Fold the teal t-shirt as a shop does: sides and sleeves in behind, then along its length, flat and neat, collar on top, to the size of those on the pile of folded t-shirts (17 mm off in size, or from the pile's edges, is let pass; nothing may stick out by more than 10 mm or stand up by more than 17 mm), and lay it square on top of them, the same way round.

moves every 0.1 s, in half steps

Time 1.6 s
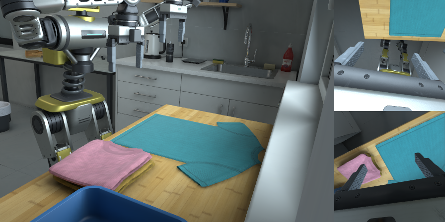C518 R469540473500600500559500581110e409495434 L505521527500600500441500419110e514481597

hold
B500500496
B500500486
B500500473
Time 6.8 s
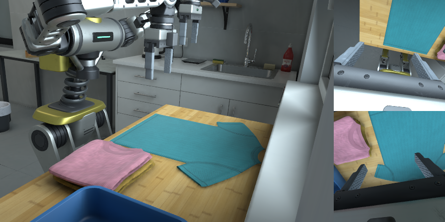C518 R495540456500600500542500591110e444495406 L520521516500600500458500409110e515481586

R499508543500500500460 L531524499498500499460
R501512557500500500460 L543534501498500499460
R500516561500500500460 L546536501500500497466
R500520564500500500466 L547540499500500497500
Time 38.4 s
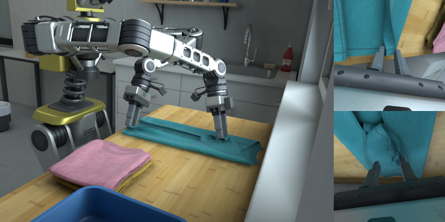C518 R549588461519593470547518586043e478513444 L473590479485589456461454420024e527518554

R500506503531490487500 L504502508525498482500
R503506505531490487500e477498446 L506502512526498480500
R505506509523492490500 L506502512522498482500
R506504515515494494500 L507502513518498484500
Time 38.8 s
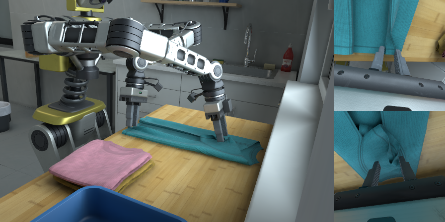C518 R549589462529595492541495591043e474513433 L474590481498596473457475413024e524512543

R512506527510496498500 L509504518516498487500
R517504537507498498500 L509502520514498488500
R520502542504500498500 L510502523512498492500
R520500542503500497500 L511502522507498495500
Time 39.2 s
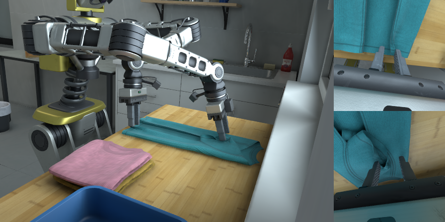C518 R553589469531595498539489591043e475515437 L476591485507598484457488411024e522509539

R521502547 L509502520504498498500e502488510
R522500549501498498500 L509500520
R521498545500498497500 L509498520501500498500
R518498538500500497500 L511498522
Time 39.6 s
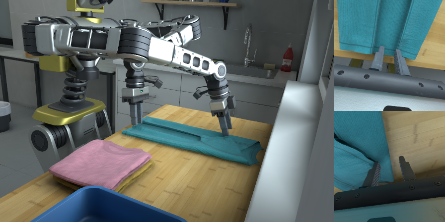C518 R557589479533595499538488592043e479518446 L478591490509599486457491410024e523507542

R512500527501500498500 L512494523
R504496514 L514488524499500502500
R491484508503500500500 L516476525496500502500
R482472509504500501500 L518468525496502502500
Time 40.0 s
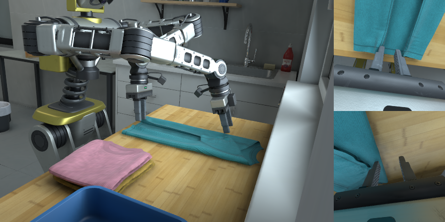C518 R558588484533594500538486592043e479518448 L481588495508598484457489410024e525505550

R475462508504498501500 L522462523495502503500
R473458509503498503500 L521460522495502503500
R470460509505500504500 L519460521493500502500
R473464509505500504500 L518464519493500502500
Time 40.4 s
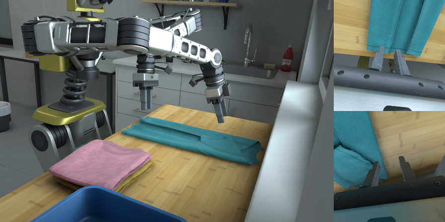C518 R552579486532595504538484591043e477511443 L486579500506598480456484411024e525500564

R483478505 L511480512
L503494503
hold
R501500498
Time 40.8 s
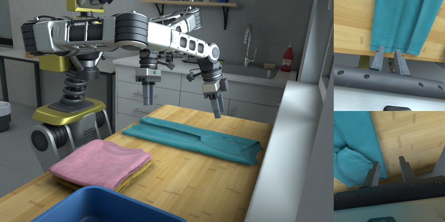C518 R550577486531595504538484591043e477509441 L487576502505597478456483412024e525499568

R498500499502500501488 L502500501500500500508
R494496488504504501500 L507498503500494503500
R487494472506508502500 L512496507498488506500
R478490457509512505500 L517494508497484507500
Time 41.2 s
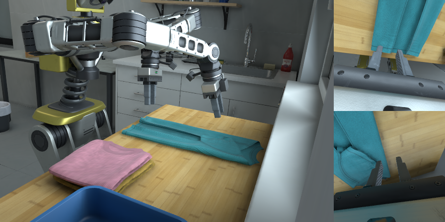C518 R549576483530595506540482590031e475509438 L488576503504597478461481410032e525499571

R469488449512516504500 L521492512495480509500
R465486444512518504500 L524492512497478510500e496500543
R465488444513518506500 L524492512497476510500
R463490447513520506500 L525494510497476510500
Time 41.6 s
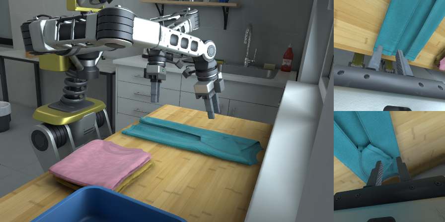C518 R541573471528595511552475581031e468507425 L493574505501597475477476406032e524500580

R462492449512520507500 L522496510497476510500
R460492450512522507500 L521496509496474512500
R459494452514524508500e458494456 L521496509496472512500
R455494457514526508500e454492458 L519496508497470513500
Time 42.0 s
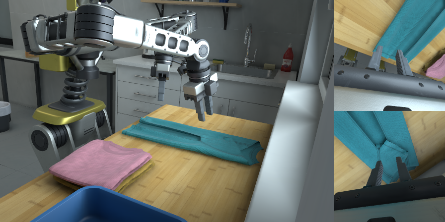C518 R533571460525595516567471568031e458506414 L498573507497596472499472404032e523502589

R454494461514528508500e454496461 L521498506499470514500
R458496469515528510500e458500466 L516498505499468514500
R462498480515530510500 L513498503499468514500
R467500494514530511500 L509500502500470513500
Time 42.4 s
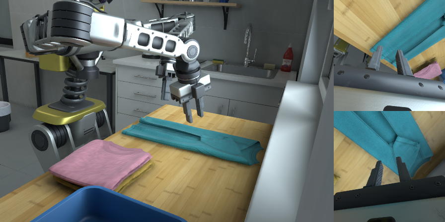C518 R523570453523595522582469548031e449505406 L502573508494595470525472407032e522504594

R470500502512530510500 L506500499500470513500
R471502507512530510500 L503502497502470514500
R468504511511530512500 L499504494502470514500
R466506514511530512500 L499506492503472512500
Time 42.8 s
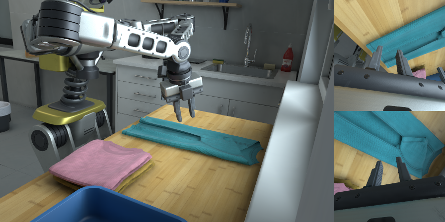C518 R516571455521594526593473525031e445505403 L503573508491595469549477416032e522506594

R463508514511530512500 L499508492503472512500e503494493
R462510516510530513500 L498508493503472512500e502494491
R461510517510532513500 L496508492503472512500e503502493
R459510519511530512500 L498510490503472512500
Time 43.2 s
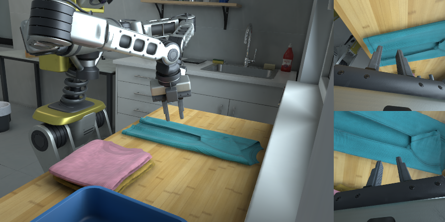C518 R508573458519594528598480500031e441505401 L502575506488594469568484428032e522505592

R461512517511530512500e483496492 L498510490501474511500
R459514519510530513500e485494493 L496512489501474511500
R457516519508530512500e485500493 L496514489502474514500
R454518519508530512500e482500493 L496516489502474514500
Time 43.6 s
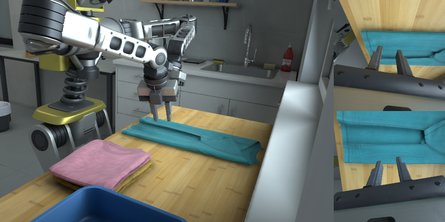C518 R499576462517593531597490476031e437504399 L501578504486593467582493443032e524507590

R453522521510528513500 L496518489501474511500
R454530522508524512500 L494528488502480510500
R457540522505518507500 L496536489502486507500
R468552523 L498544490500492503500
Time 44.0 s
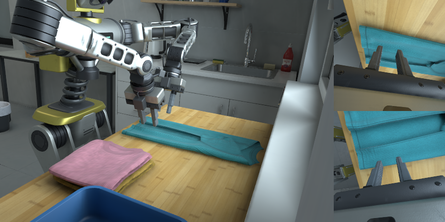C518 R489582467516593533591499459031e434506398 L500584501484593466590500457032e525511587

R483556525502502501500 L497548495
R493546518 L497542497
R500532510 L500528500
R501516506 L500514500
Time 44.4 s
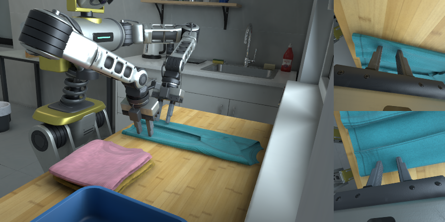C518 R486592471516593534591500458031e439511399 L500592500484593466591500458032e526515584

hold
hold
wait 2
R500502500 L500502500
hold
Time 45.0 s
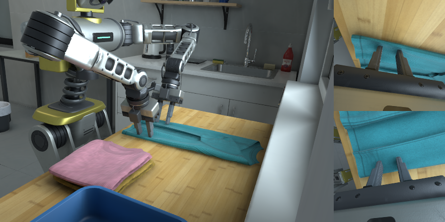C518 R486593471516593534591500458031e439512399 L500593500484593466591500458032e526516584

R500504500 L500504500
hold
R497502500 L497502500
R493502502 L495502503
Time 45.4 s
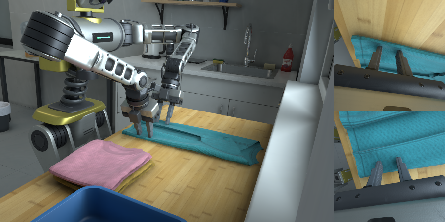C518 R486593471516593534591500458031e439512399 L500593500484593466591500458032e526516584

R489502504 L491502505
R487502507 L487502507e500496500
R482502509 L481502508e502492501
R480502509 L477502510
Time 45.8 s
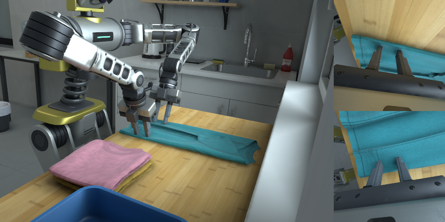C518 R484593472516593534591500458031e439512399 L497593502484593466591500458032e526515584

R476502511 L476502511
R476500511 L474502513
R476500511 L474502513
R476502511 L474502513
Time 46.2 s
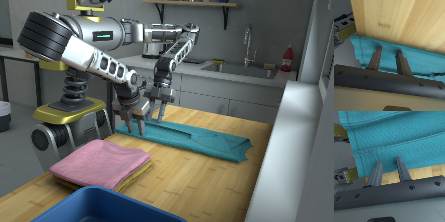C518 R478593475516593534591500458031e438512398 L492593504484593466591500458032e526516585

R476502511 L474502513
R480502509 L478502511
R488502506 L488502506
Re503494503
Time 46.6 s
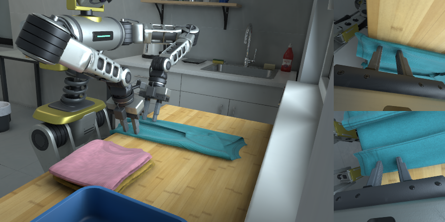C518 R474593477516593534591500458031e437513398 L487593506484593466591500458032e526517586

L499502502
hold
hold
hold
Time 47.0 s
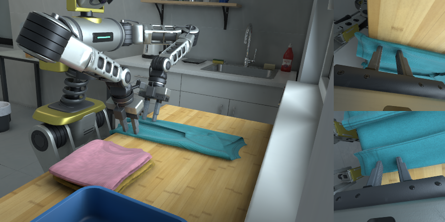C518 R474593477516593534591500458031e438512398 L487593506484593466591500458032e526517586

hold
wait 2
R501482498500500500503 L503482500502500501503e498484499
R507462495 L507462498e497470503
R522448489500500500497 L522450492498500499500e494464508
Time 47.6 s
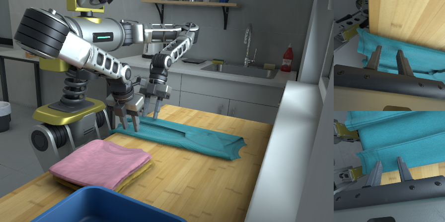C518 R475589476516593534591500458034e436510398 L488589506484593466591500458035e525514586

R538448482498500499500 L538448484
R554458474 L556458475500500497500
R565470467498500499500 L568470470501500496500
R569478465497500497500 L570478467
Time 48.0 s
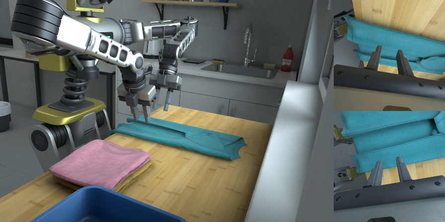C518 R485580471517593533591499458031e435505398 L499580501486593466591498458035e525508587

R570482467 L570482467501500496500
R570486467497500497503 L571486469
R569488465497500497500e524494512 L572488468500500497500e503494474
R569490465497500497500 L573492466500500497500
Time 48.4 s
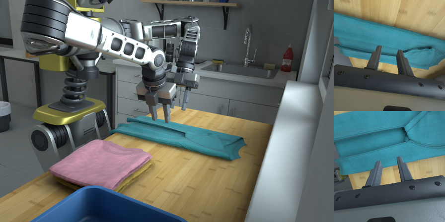C518 R501577463518593531591496458034e439504400 L515577494488593467591497458035e526507582

R572492465497500497500 L573492466501500496500
R570496467497500500500 L569496468
R568498467497500500500 L568498467
R568502467497500500500 L569502468501500498500
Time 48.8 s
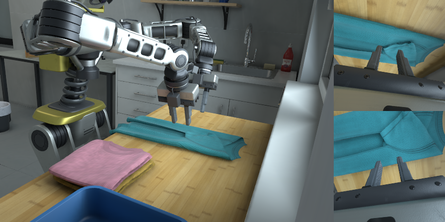C518 R516575456518594529591495458034e446506404 L531575487489594467590496458035e527509575

R568506467499500502500 L572506468503500500500
R568508467499502504500 L570510467504498501500
R566510466 L568510467504498501500
R565514467497500503500 L569514468504500501500
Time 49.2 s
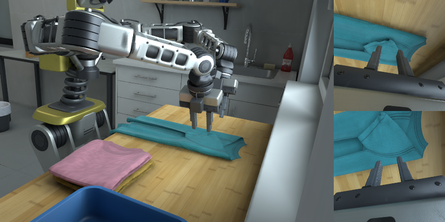C518 R531577449516595528591498458034e456510410 L546577480488595470591498458035e528513563

R565520467499500504500 L568520470503500503500
R562530470 L564530472
R553540473499500502500 L556540475503498500500
R532542482 L535540485
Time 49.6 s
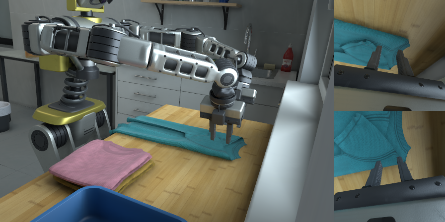C518 R544583442513595528591500458034e466518421 L559584473486595472591501458035e525521546

R515534491 L515534494
R505518497 L506518499
L503506500498500499500
R500500497500502500500
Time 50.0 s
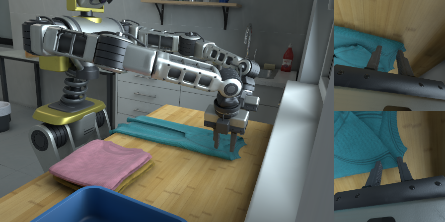C518 R546588442513595528591500458034e468522424 L561588472487595472591500458035e524524543

R500500497
hold
R504504498502500501500 L506502499502500501500
R508508496 L508508496
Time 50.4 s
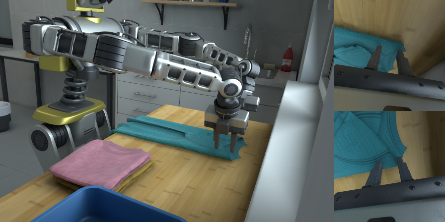C518 R547588441513595528591500458034e469522425 L562588472486595472591500458035e523524542

R508512496500500503500 L507514495502500504500
R505514497500500503500 L507514498
R503516497 L504516498
R501518498 L501516498500500500497
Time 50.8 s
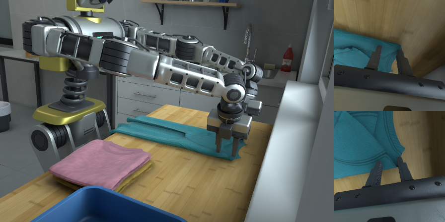C518 R548591440511595529591502458034e471525428 L563592472485595473590503458035e521527536

R501516498 L500514500500500500509
R500512500 L500512500
R500508500500500500497 L502510501
R500504500500500500509
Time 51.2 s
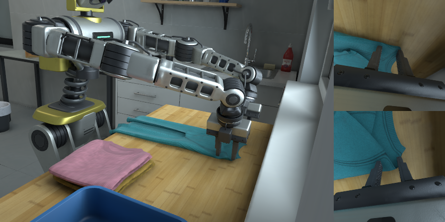C518 R548594440511595529591502458032e471526429 L563593472485595473590502457034e520528535

L500506500
hold
hold
hold
R497504500500500500490 L497506503500500500490
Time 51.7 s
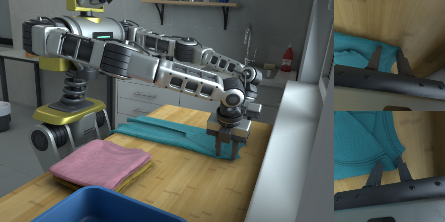C518 R548594440511595529591502458033e471526429 L563593471485595473590502457034e520528535

R495504503500500500490 L493506505500500500490
R495502503500500500490
hold
L499506502
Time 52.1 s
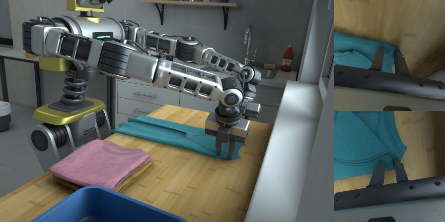C518 R547594441511595529591502458023e470526427 L563593472485595472590502457024e521528537

hold
L499506502502500501503
R500504500499500502503
L499506502502500501497
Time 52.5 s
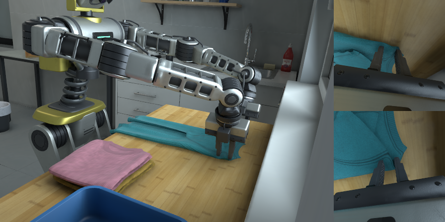C518 R547594441511595529591502458023e471526428 L563593472485595473591503458027e521528537

hold
R500502500500500500497
hold
R498502499500500500490 L497506503500500500490
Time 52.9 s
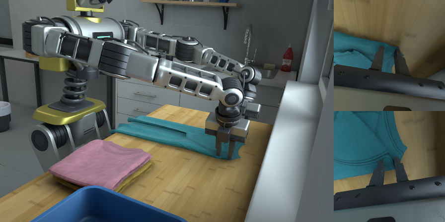C518 R547594441511595528591502458023e471526428 L562593472484595473590503458024e521528537

R496504502500500500490 L495506503500500500490
R496504502500500500504 L495506503500500500503
hold
hold
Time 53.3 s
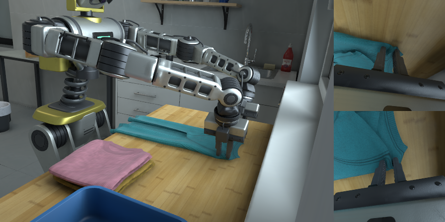C518 R546594441511595529591502458018e470525427 L562593472485595472591502458017e522528539

hold
hold
R496502502500500500491 L495506503503500500483
R492502504500500500491 L491506505
hold
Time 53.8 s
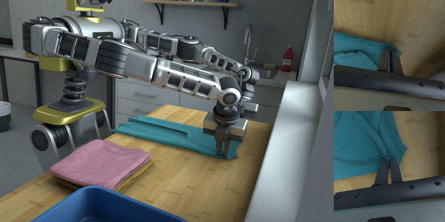C518 R545594442511595529591502458008e469525425 L561593473485595473591502458004e523527541

hold
hold
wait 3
R496492502500500497500 L495494503498500499500
R493478502498500496500 L491480505498500496500
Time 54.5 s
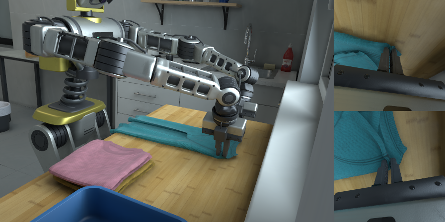C518 R545593442512595529591501458008e468524424 L560593473485595473591502458004e523526543

R489464504497500495495e481464472 L489466507498500493500
R484458507498500493500 L484458507498500493500
R480456509498500493500 L480454509495500493500
R478456511498500493500 L476456511495500493500
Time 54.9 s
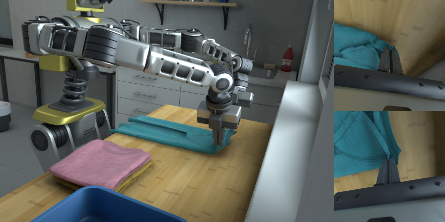C518 R542584443517595526591496458002e463516417 L557585474490595470591496458004e527520552

R476458511497500495500 L474460513497500495500e507460536
R473462512497500495500 L474462513498500496500
R472464513497500495490 L472462513498500496500
R470462515497500495500 L470462515497500495500
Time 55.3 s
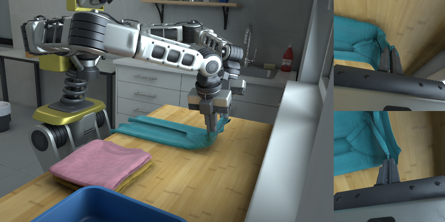C518 R536576446521595524590491458002e457509411 L551576477494595468590491458004e527512561

R468464515499500494500 L469464516498500493500
R468466515499500494500e470466483 L469466516499500494500
R468468515497500495500e474470487 L469468513498500496500
R469468516497500495500e472472487 L468468515497500495500
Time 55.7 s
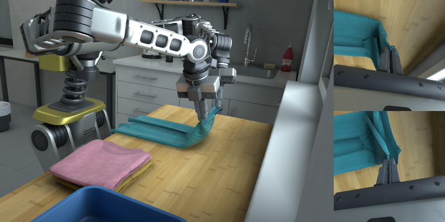C518 R529568449525594522590486458002e450502407 L544568481499594467590486458004e527505568

R468468515497500495500 L466468517497500495500
R466468517497500495500 L466468517498500493500
R465470515498500493500 L465470515498500493500
R463474517498500493500 L466472517496500492500
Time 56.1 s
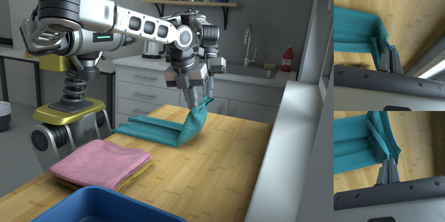C518 R521561453530593520589480458002e444497405 L536561484504593464589481459004e525500575

R462476518496500492500 L463476517496500492500
R461480520496500492500 L459480519496500492500
R459486519496498492500 L458486520496500492500
R459492519496500492500 L458492520496502492500
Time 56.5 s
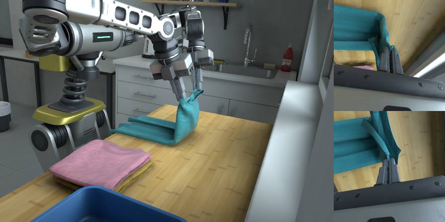C518 R512557457536592518588474459002e437493403 L527556488510592461588474460004e523496581

R458496520495500491500 L458496520496502492500e490484522
R458498520495500491500 L459498519496500492500e491482518
R468498515498500493500 L468498515496500492500
R478500511498500496500 L478500511
